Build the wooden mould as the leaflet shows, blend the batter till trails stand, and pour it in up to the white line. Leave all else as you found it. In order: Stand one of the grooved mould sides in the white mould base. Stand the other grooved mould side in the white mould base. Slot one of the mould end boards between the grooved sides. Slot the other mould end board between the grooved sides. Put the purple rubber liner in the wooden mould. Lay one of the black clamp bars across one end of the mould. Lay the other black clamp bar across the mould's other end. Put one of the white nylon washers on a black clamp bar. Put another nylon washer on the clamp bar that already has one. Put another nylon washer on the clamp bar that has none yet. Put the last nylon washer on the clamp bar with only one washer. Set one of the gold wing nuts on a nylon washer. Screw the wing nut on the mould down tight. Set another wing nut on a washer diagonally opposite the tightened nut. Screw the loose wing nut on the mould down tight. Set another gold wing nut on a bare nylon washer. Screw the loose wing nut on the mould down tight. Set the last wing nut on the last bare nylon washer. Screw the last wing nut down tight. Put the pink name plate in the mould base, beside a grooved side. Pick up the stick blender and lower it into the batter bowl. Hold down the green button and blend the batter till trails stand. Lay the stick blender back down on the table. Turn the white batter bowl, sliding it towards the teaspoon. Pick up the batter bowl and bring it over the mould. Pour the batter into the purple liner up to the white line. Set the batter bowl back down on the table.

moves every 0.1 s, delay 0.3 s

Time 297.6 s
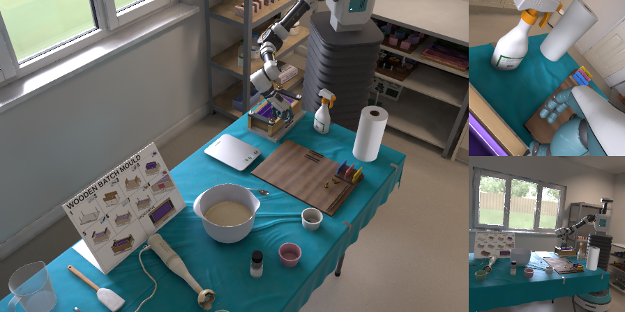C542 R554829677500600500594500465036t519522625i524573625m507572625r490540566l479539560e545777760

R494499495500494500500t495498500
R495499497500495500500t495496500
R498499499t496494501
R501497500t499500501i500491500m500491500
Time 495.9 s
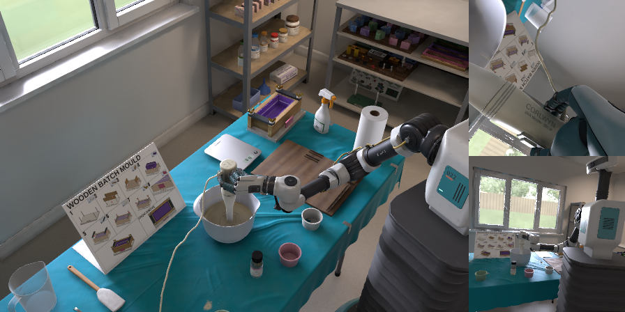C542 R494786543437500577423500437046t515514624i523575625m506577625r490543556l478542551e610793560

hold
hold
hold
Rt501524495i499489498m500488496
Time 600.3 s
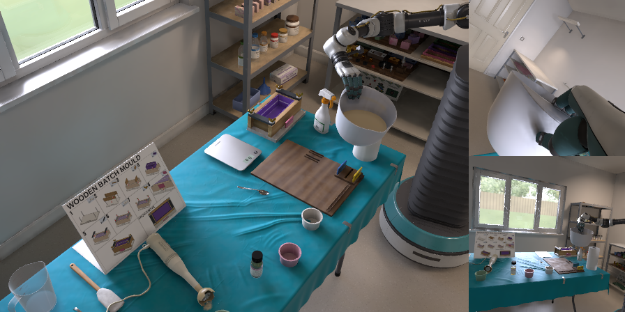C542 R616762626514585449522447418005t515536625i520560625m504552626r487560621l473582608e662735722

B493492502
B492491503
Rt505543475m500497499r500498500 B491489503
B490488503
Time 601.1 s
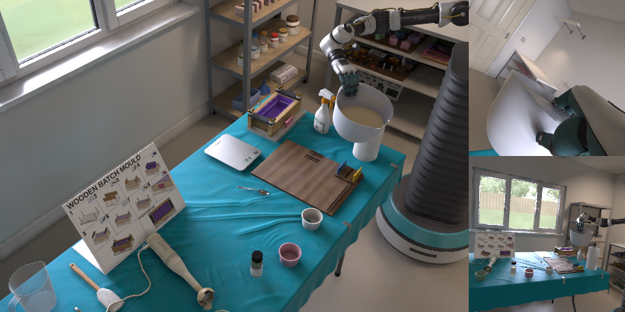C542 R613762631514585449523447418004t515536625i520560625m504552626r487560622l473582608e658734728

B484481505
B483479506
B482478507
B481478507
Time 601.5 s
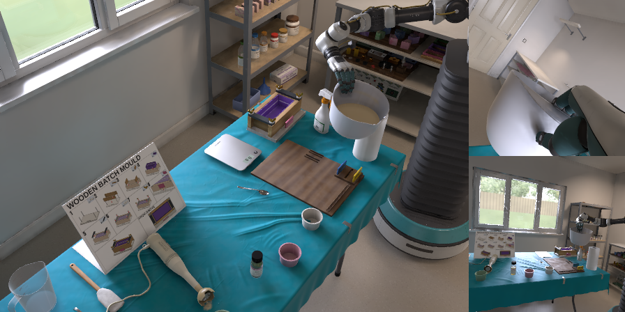C542 R610762637515585449524447419004t515536625i520560625m504552626r487560622l473582608e654734734

B480477507
B479475507
B478474508
B477473508
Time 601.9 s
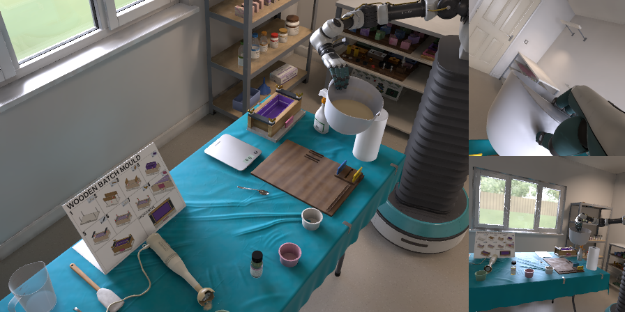C542 R606762644516585449526447419004t515537625i520560625m504552626r487560622l473582608e648734742

B476472508
B475471508
B475471509
B475469509
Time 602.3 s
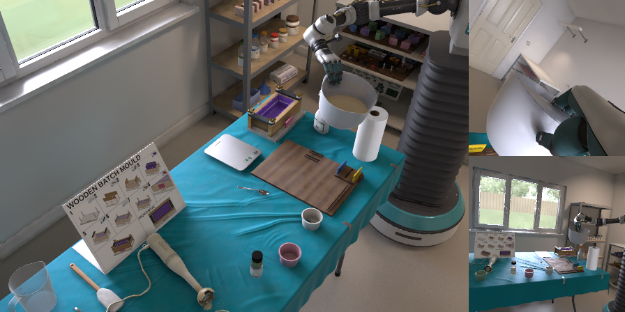C542 R601762652517585450528447420004t515537625i520560625m504552626r487560622l473582608e640734751

B474469509
B473468509
B472468510
B472467510
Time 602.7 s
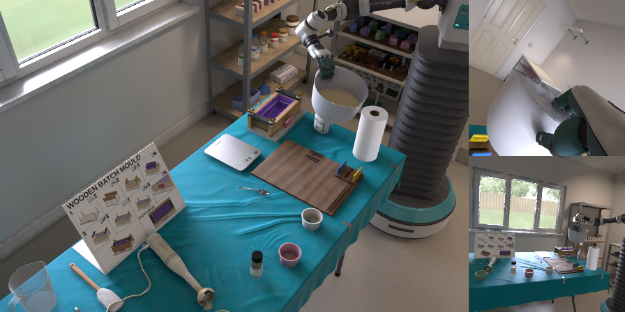C542 R595762662518585450530447421004t515537625i520560625m504552626r487560622l473582608e631734762

B472466510
B472465510
B471465510
B471466511
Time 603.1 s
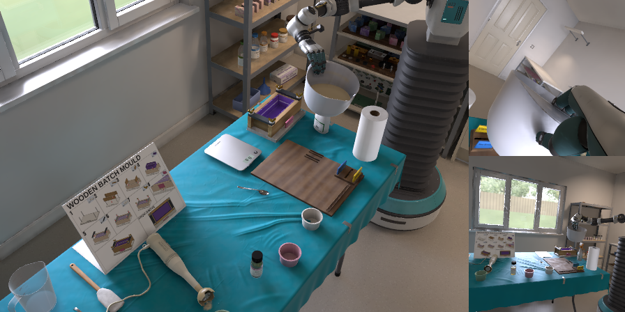C542 R587762673520585451532447421004t515537625i520560625m504552626r487560622l473582608e622734774

B470465511
B470465510
B470465510
Rt506542475i500486496r500496499l498498500 B470465510
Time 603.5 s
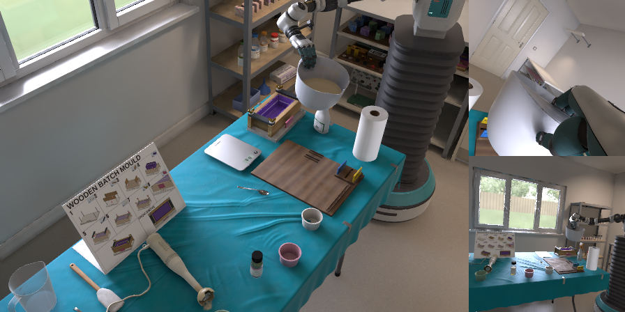C542 R579762684521585451534447422004t515537625i520560625m504552626r487560622l473582608e610735785

B470464511
B471465511
Rl499498500 B470464511
B471465510
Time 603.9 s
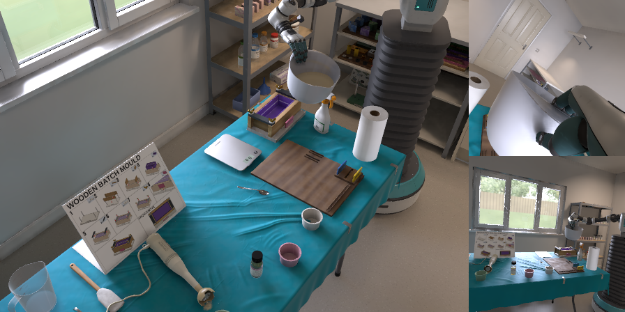C542 R571762695523585452537447423004t515536625i520560625m504552626r487560622l473582608e599735798

Rl500497501 B471465510
B471466510
B471466510
Rl499499500 B472466510
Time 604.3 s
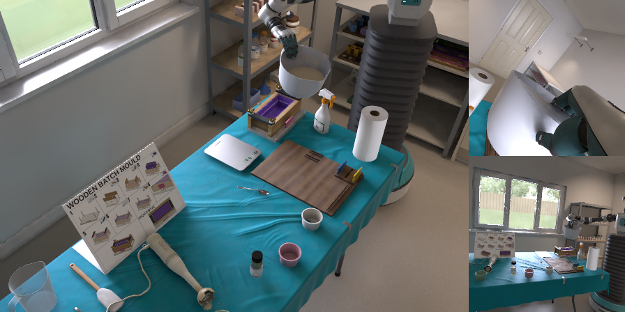C542 R562762706524585453539447425004t516537625i521560625m504552626r487559622l472580608e587735809

B472466510
B472467510
B473468510
B473469509
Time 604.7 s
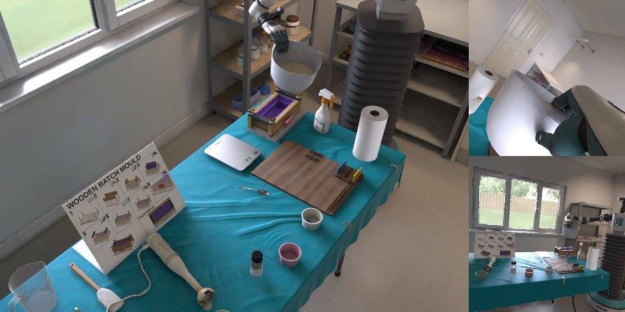C542 R553762716526585454541447426004t516537625i521560625m504552626r487559622l473580609e575735820

B474469509
B475470509
B476471509
B476472508
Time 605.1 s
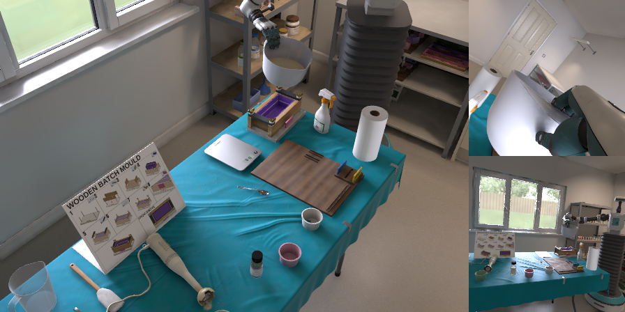C542 R544762725527585454543447427004t516537625i521560625m504552626r487559622l473581609e563735830

B477473508
B478474508
B479475508
B480476507
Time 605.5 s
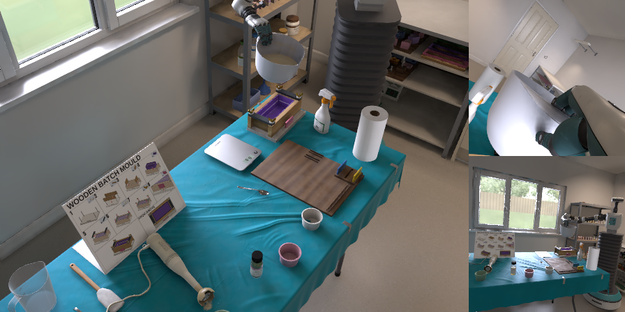C542 R536762733528585455545447428004t516537625i521560625m504552626r487559622l473581609e552735838

B481478506
Rt504542476l500498500 B482479506
B483480506
B484481506
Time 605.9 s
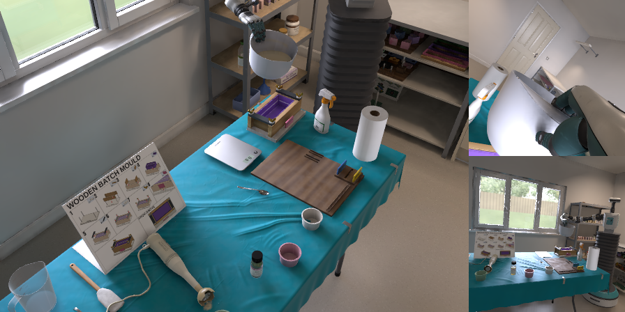C542 R529762740529585456547447429004t516537625i521560625m504552626r487559622l473581609e543735845

B485482505
B486483505
B487485505
B488486504
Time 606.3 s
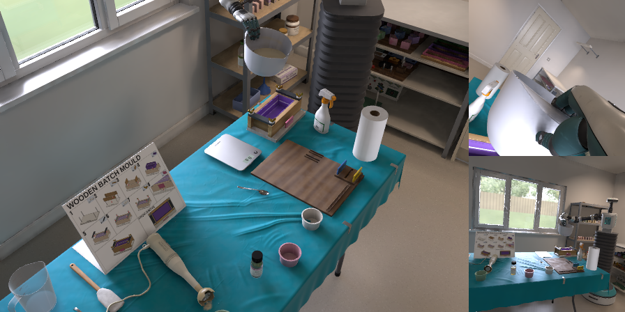C542 R523762746530585456548447430004t516537625i521560625m504552626r487559622l473580608e535735851

B490488503
B491490503
B492491503
B493492503
